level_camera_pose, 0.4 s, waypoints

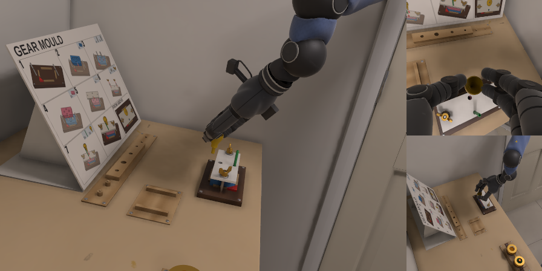R 77 298 772, -42 78 45, 53 -19 82, 24, tips 0 -24 176, 15 21 177, -15 23 178. Base. Camera 1243, 6 38 92, 99 -16 0
R519575443458578545553481582024t500500500i500500500m500500500 B500500500

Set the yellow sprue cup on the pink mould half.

R524577442458579545552480583009t500503499m500495498
